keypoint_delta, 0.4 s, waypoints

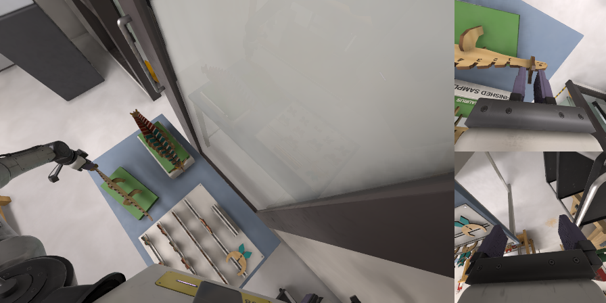R 317 736 -322, -14 95 -28, 60 -14 -79, 94. L -688 771 236, 0 100 -1, -82 0 58, 18. Camera 920, 0 93 37, 100 0 0

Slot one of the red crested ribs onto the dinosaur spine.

R500499500 L537445465501499502496499496
